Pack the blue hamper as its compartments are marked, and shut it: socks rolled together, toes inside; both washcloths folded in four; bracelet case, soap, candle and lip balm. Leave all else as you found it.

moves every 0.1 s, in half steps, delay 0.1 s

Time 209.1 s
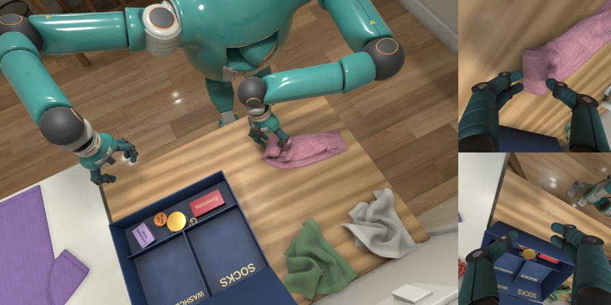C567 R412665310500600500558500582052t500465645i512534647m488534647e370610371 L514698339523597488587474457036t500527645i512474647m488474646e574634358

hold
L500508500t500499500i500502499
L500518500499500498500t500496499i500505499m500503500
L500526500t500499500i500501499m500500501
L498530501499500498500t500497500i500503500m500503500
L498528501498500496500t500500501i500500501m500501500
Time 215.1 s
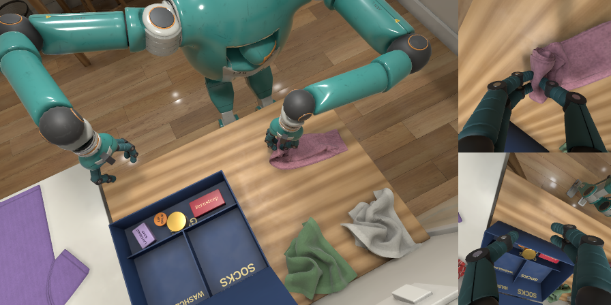C567 R412665310500600500558500582052t500465645i512534647m488534647e370610371 L520699337484599504594516468005t500514647i512492648m488493648e596643368

L515498496509492527500
L516500497507488527500
L516502497505486526500
L518502497505486526500
L518502497505488526500
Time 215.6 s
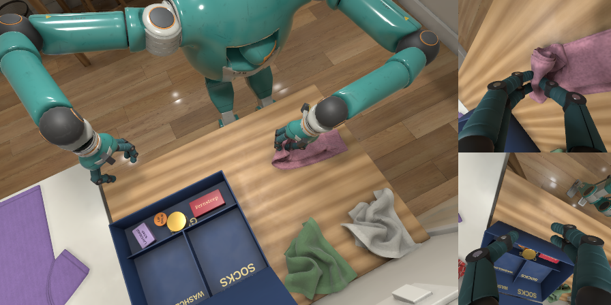C567 R412665310500600500558500582052t500465645i512534647m488534647e370610371 L523698336459591508589541480005t500514647i512491648m488493648e606650377

L520502496505486526500
L521502498505486526500
L522502499505486526500
L522504499502486525500
L523508499501484523500
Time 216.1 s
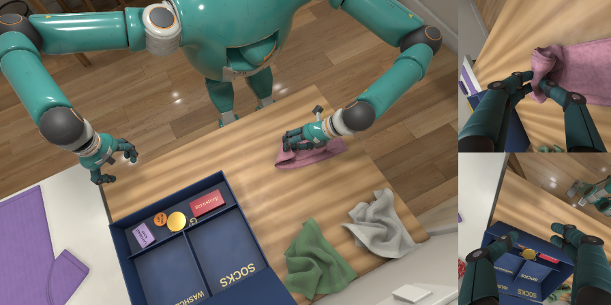C567 R412665310500600500558500582052t500465645i512534647m488534647e370610371 L528698335437578505577563493005t500514647i512491648m488493648e614657388

L524514500501484523500
L519514503500488520500
L514512503501492513500
L507506501501494506500
L502504499
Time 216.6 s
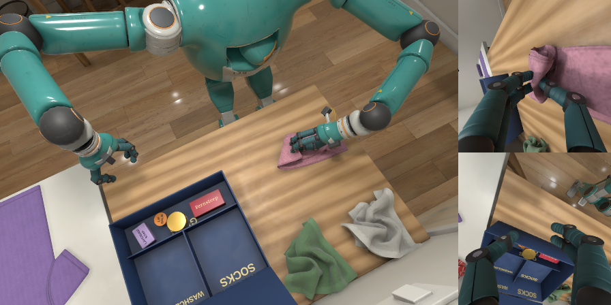C567 R412665310500600500558500582052t500465645i512534647m488534647e370610371 L533701335424565497565576503004t500514647i512491648m488493648e620664399

hold
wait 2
Lt500492496i500506497m500507496
L503502501500498500500t500501498i500496499m500496498
Lt500512499i500485499m500483498
L504500500t500515500i500482499m500480499
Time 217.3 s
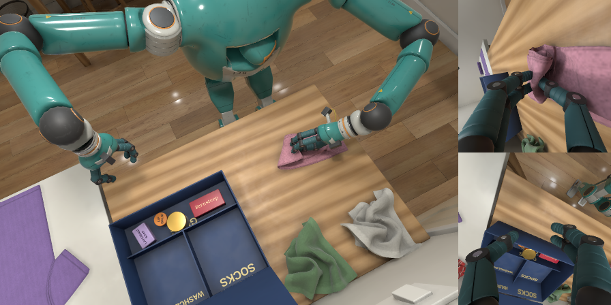C567 R412665310500600500558500582052t500465645i512534647m488534647e370610371 L534701335423564495564577504006t500514646i512490647m488492648e620664400

L504502500t500515500i500483499m500480499
L507504501500500496500t500507500i500491500m500490500
L507502501502500484500
L504500500502500473500
L504500500501500467500m500501500
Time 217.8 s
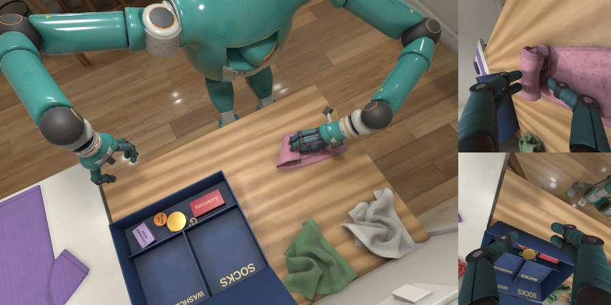C567 R412665310500600500558500582052t500465645i512534647m488534647e370610371 L535702335427568495568573504041t500530646i512472647m488471647e620662399

L504500500503500466500
L506500499503498466500
L507500501503500466500
L506498499503500466500
L506496499503500466500
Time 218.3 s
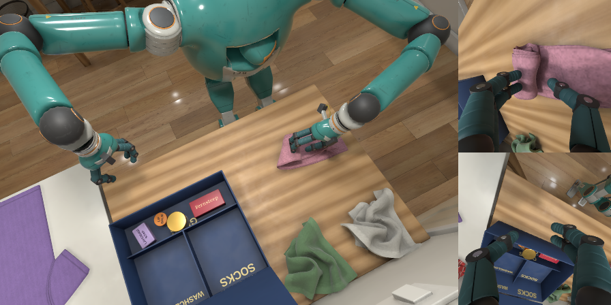C567 R412665310500600500558500582052t500465645i512534647m488534647e370610371 L538703335452588496587548506041t500530646i512471647m488472647e618652391

L507498501501500471500
L507500501501500478500
L507502501503500486500i500501500e491482484
L506502499501500493500
hold
